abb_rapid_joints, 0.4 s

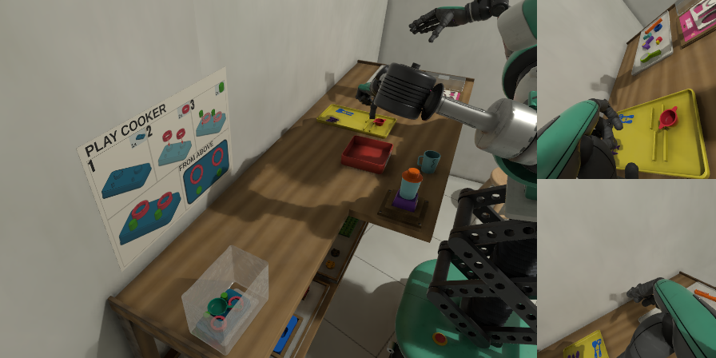R joints 7 59 54 143 67 -90 85, 430 -343 306, 60 48 -64, 69 -72 10, 96, tips 15 -12 123, 21 106 124, 4 106 125, -13 107 122, -28 104 102. L joints 120 16 -111 100 68 -30 40, 515 -148 82, 19 -13 -97, -46 87 -20, 30, tips 16 -16 107, 16 -78 107, 6 -43 74, -10 -40 66, -21 -39 59. Torso joints 166. Base. Camera 244 1021 650, 40 -70 -60, -87 -49 0
T_ROB_R: MoveAbsJ [7.5,59.0,54.3,142.7,67.4,-89.8,85.5], vmax, fine, tool0;
T_ROB_R: g_MoveTo 96.0;
T_ROB_R: Set_thumb [14.9,-12.0,123.1];
T_ROB_R: Set_index [21.1,105.6,124.2];
T_ROB_R: Set_middle [3.9,106.3,125.3];
T_ROB_R: Set_ring [-12.6,106.7,121.6];
T_ROB_R: Set_little [-28.1,104.4,102.2];
T_ROB_L: MoveAbsJ [119.8,16.4,-111.0,100.1,67.9,-29.9,39.6], vmax, fine, tool0;
T_ROB_L: g_MoveTo 30.2;
T_ROB_L: Set_thumb [15.6,-15.6,107.0];
T_ROB_L: Set_index [16.1,-78.3,107.2];
T_ROB_L: Set_middle [6.1,-43.4,73.9];
T_ROB_L: Set_ring [-10.2,-40.3,66.2];
T_ROB_L: Set_little [-21.1,-39.3,59.4];
Set_torso [165.7];
Set_base [0.0,0.0,0.0];

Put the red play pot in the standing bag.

T_ROB_R: MoveAbsJ [7.7,59.1,54.4,142.8,67.6,-89.9,85.6], vmax, fine, tool0;
T_ROB_L: MoveAbsJ [112.3,0.8,-103.9,79.2,100.3,-41.2,3.5], vmax, fine, tool0;
T_ROB_L: g_MoveTo 30.7;
T_ROB_L: Set_thumb [15.7,-15.0,107.3];
T_ROB_L: Set_index [16.2,-78.1,107.7];
T_ROB_L: Set_middle [6.1,-43.3,73.6];
T_ROB_L: Set_ring [-10.2,-40.6,65.5];
T_ROB_L: Set_little [-20.7,-39.4,59.4];
Set_base [0.1,-0.1,0.0];
